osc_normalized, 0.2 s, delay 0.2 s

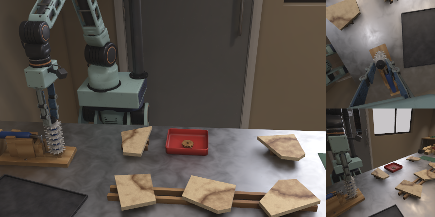R 477 -44 171, 1 -1 -100, 100 -9 1, 38. Camera 1420 468 743, -87 -13 -48, -14 99 -2

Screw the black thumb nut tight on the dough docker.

[0.000, 0.002, -0.006, -0.011, 0.006, 0.623, 0.45]
